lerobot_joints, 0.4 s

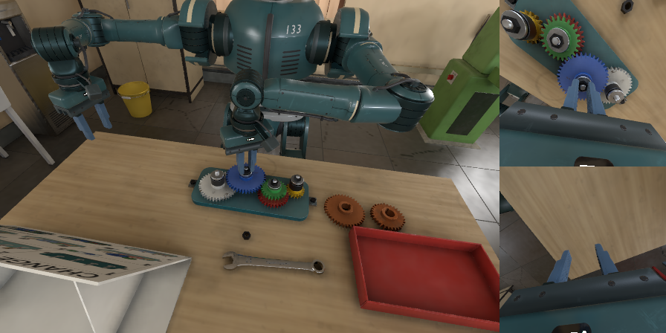R joints 85 85 -75 113 -86 99 -47, 365 -410 121, -1 0 -100, 97 -25 -1, 46. L joints 87 14 -86 101 -92 94 117, 390 -11 78, 0 0 -100, 49 -87 0, 16. Torso joints 354. Base. Camera 822 56 502, -71 -10 -69, -16 99 3
{"right_j1.pos": 84.8, "right_j2.pos": 84.7, "right_j3.pos": -75.1, "right_j4.pos": 113.4, "right_j5.pos": -86.4, "right_j6.pos": 99.4, "right_j7.pos": -46.6, "right_grip.pos": 42, "left_j1.pos": 87.5, "left_j2.pos": 14.3, "left_j3.pos": -86.2, "left_j4.pos": 101.4, "left_j5.pos": -91.7, "left_j6.pos": 93.8, "left_j7.pos": 116.6, "left_grip.pos": 15, "t1.pos": 354.2, "forward.pos": 0.0, "left.pos": 0.0, "turn_left.pos": 0.0}

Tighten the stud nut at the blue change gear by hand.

{"right_j1.pos": 84.8, "right_j2.pos": 84.7, "right_j3.pos": -75.1, "right_j4.pos": 113.4, "right_j5.pos": -86.4, "right_j6.pos": 99.4, "right_j7.pos": -46.6, "right_grip.pos": 42, "left_j1.pos": 87.6, "left_j2.pos": 14.5, "left_j3.pos": -86.5, "left_j4.pos": 101.3, "left_j5.pos": -91.3, "left_j6.pos": 93.3, "left_j7.pos": 64.3, "left_grip.pos": 9, "t1.pos": 354.1, "forward.pos": -0.2, "left.pos": 0.1, "turn_left.pos": 0.0}
